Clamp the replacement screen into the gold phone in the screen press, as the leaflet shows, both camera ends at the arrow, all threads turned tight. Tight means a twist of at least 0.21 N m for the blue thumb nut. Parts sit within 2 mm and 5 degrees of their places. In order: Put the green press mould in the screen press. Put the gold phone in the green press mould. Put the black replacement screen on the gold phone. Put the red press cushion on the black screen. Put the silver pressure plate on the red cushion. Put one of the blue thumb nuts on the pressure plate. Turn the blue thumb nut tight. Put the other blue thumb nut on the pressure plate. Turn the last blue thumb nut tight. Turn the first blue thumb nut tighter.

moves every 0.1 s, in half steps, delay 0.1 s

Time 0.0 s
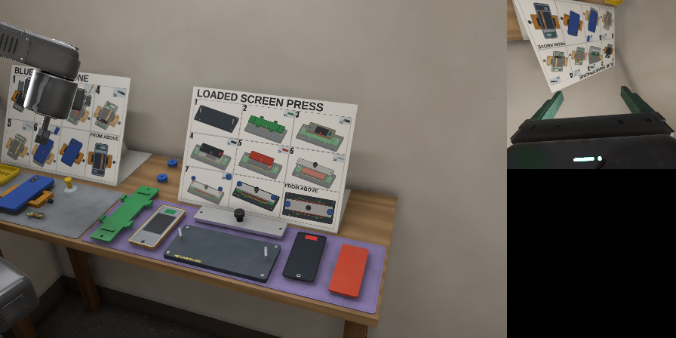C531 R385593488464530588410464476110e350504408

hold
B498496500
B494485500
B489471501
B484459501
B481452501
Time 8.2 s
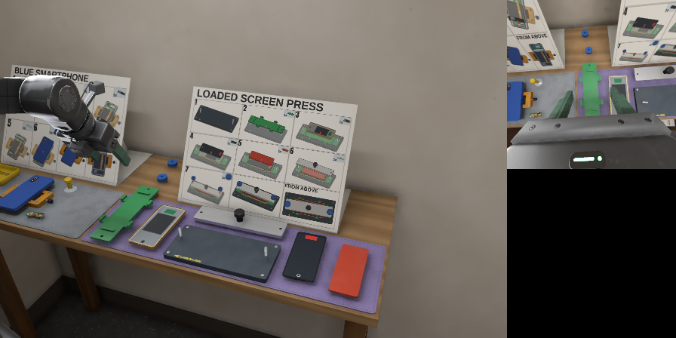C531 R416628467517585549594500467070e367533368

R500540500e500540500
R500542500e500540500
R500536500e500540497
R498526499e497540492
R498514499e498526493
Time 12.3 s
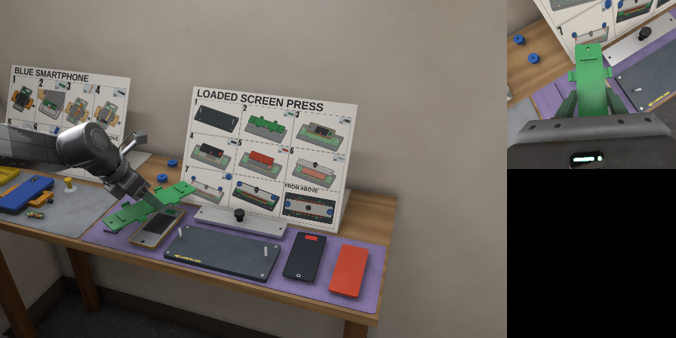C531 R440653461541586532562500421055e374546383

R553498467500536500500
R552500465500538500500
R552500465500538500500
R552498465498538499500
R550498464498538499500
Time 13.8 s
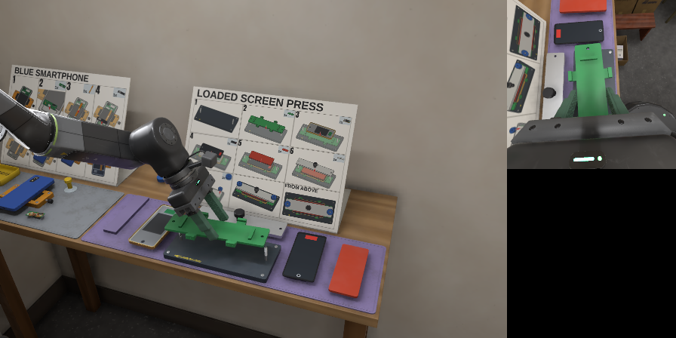C531 R479653436549586484469500405055e391552397

R507506492498506499500
R504502495500504500500
hold
hold
hold
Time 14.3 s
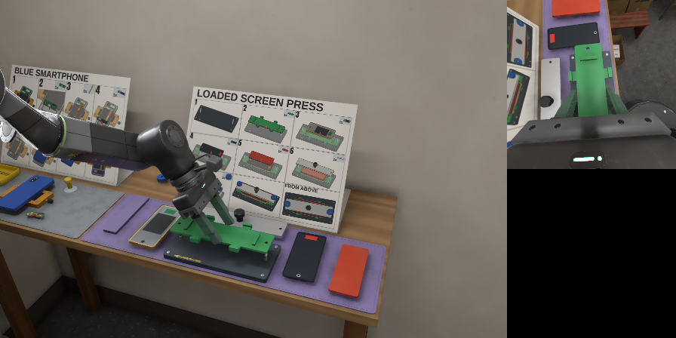C531 R480654435548586482465500406055e393552398

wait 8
R497496497
hold
hold
hold
R498500499
R497504497501500498500
R497508497
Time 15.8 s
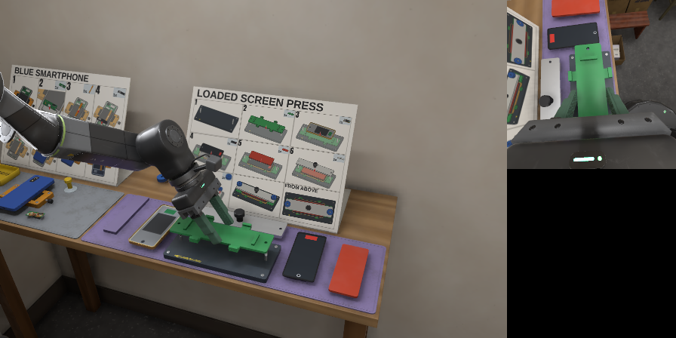C531 R480654434548586482465500406055e393552398

R498508499
R498508499
R498508499
R498510499
R498512499
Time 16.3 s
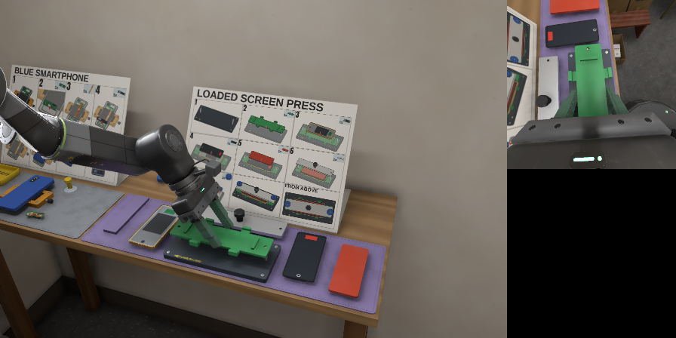C531 R480657434549586482465501406055e394553399

R498510499
R498508499
R498508499
R498510499
R498510499
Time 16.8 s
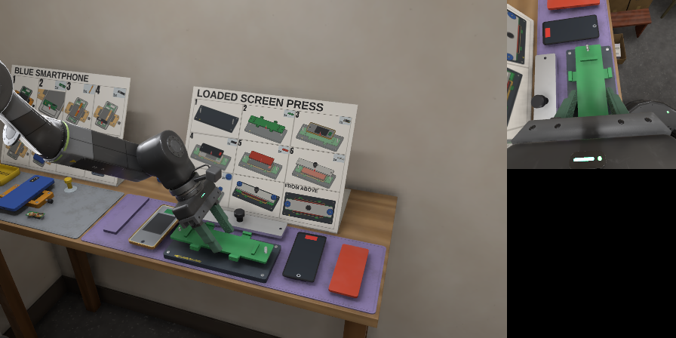C531 R480660434549586482465500406055e395554401

R498510499
R498510499
R498514499
R500498500500500500500
R498498499
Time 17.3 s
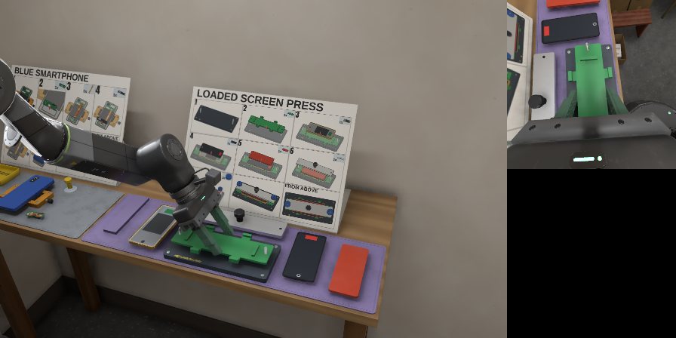C531 R480662434550585483465501406055e395554401

hold
hold
R498498499
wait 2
R497498500
R499500502
hold
R500500503
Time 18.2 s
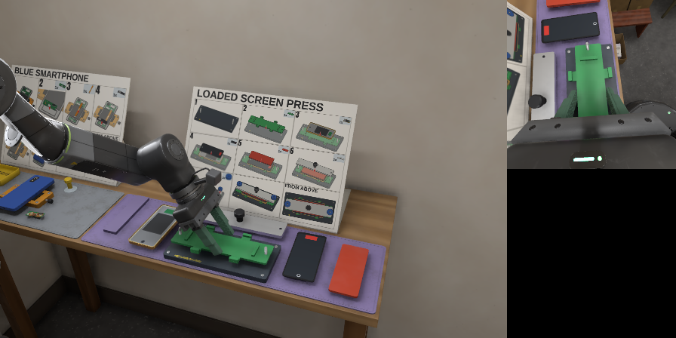C531 R480662435549585482465501406055e396554401

hold
hold
R499500502
R498504499
R498508499
R498508499
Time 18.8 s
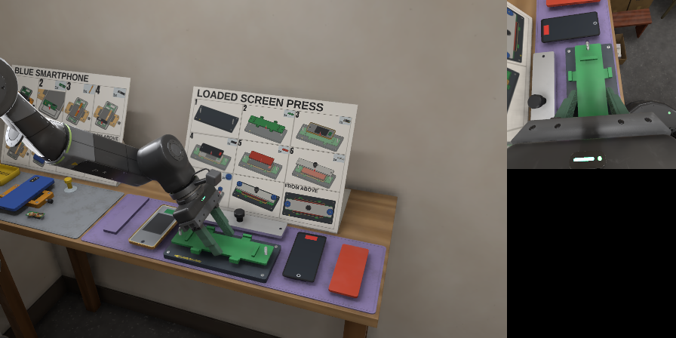C531 R480663435549585482465501406055e396554402

R498508499
R498508499
R498506499
hold
hold
